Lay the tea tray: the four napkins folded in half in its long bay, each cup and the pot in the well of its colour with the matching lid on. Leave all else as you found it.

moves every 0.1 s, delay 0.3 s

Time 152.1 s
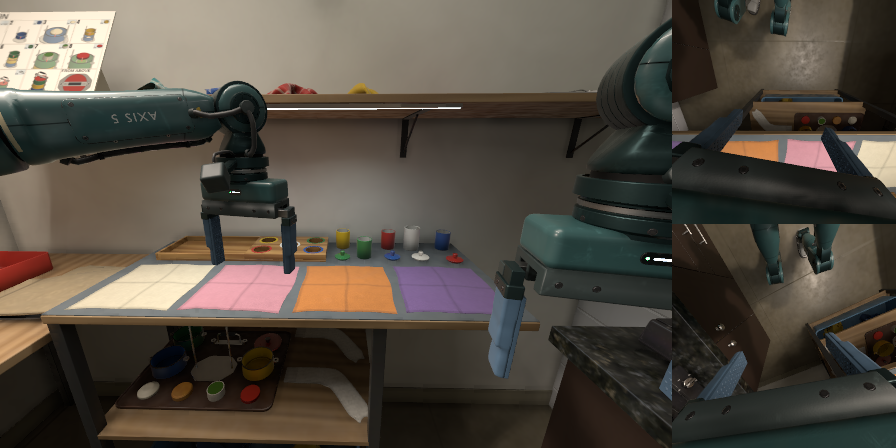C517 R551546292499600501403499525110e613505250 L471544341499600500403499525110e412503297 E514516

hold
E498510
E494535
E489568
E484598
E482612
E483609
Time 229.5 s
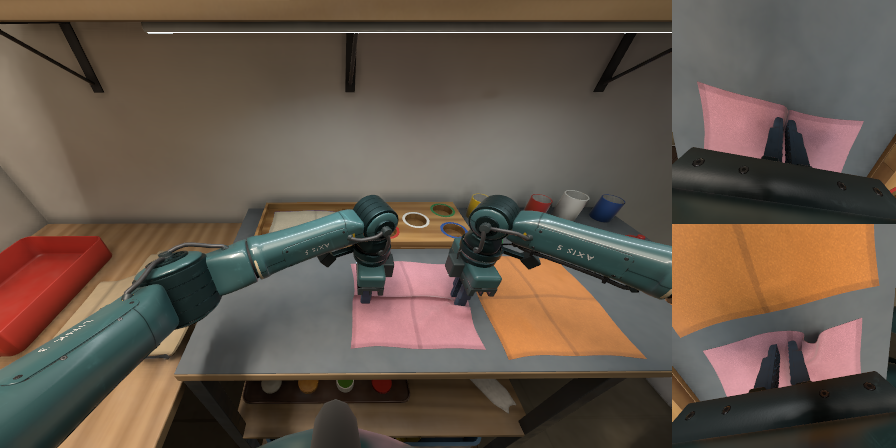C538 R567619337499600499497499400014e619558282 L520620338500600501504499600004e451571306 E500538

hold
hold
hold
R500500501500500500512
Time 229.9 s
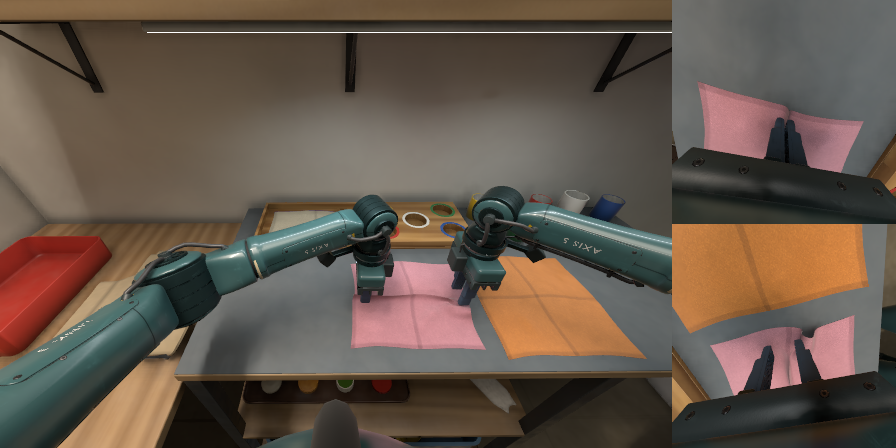C538 R567615337499600500497500400038e619556282 L520620338500600501504499600002e451571306 E500538

hold
hold
hold
hold
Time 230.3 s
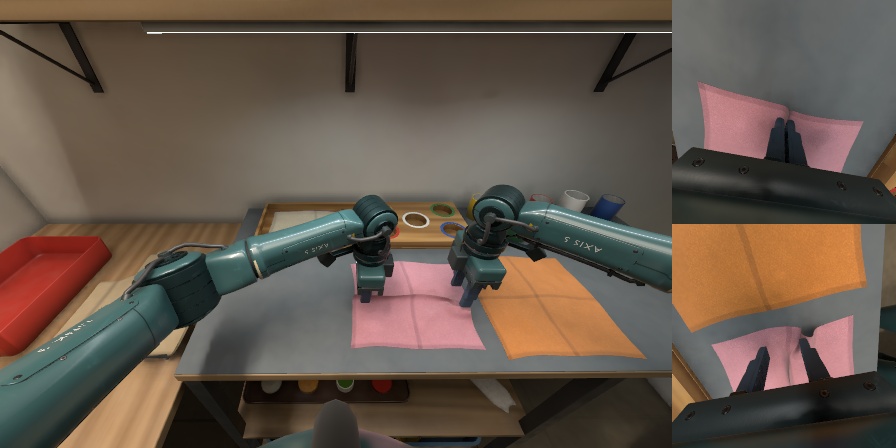C538 R567615337499600500497500400050e619556282 L520620338500600501504499600002e451571306 E500538

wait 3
R496501500500500500496
R492501500500500500490
R489501501
R486501501500500499494
R485501501
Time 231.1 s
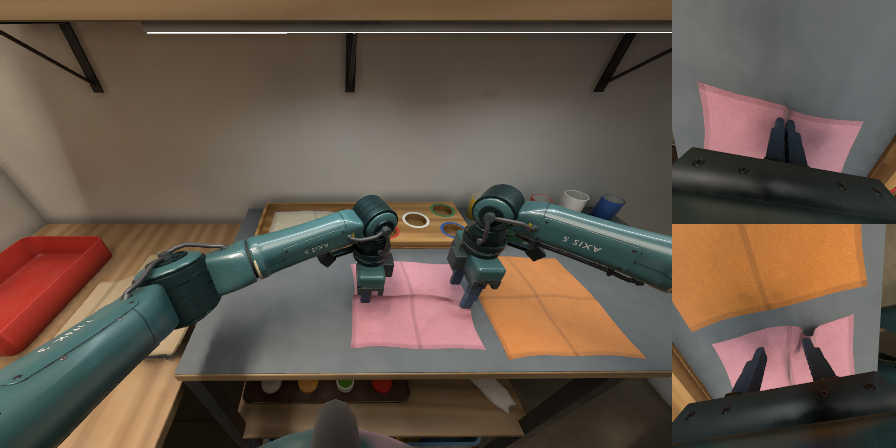C538 R566615337499600500497500400044e618557283 L520620338500600501504499600002e451571306 E500538

R485502502
R488506501
R491511500
R496511500501500500500
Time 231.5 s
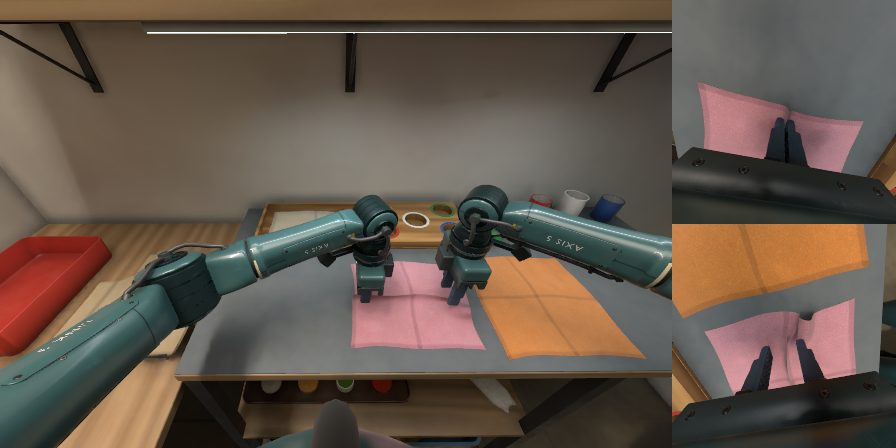C538 R560615337500600500497500400034e615558286 L520620338500600501504500600002e451571306 E500538

R499510500501500500497
R500508500
R500505501
R500503500
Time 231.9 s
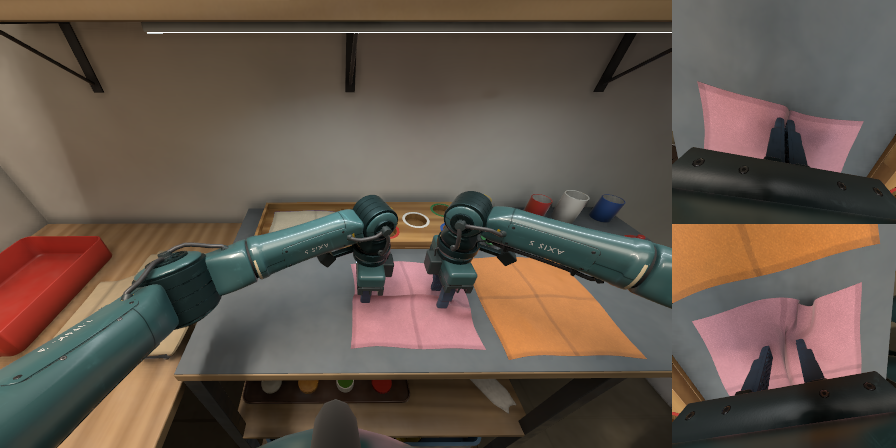C538 R556619338500600501497501400033e613560287 L520620338500600500504500600002e451571306 E500538

hold
hold
R500503500499500500496
hold
R500503500500500500496
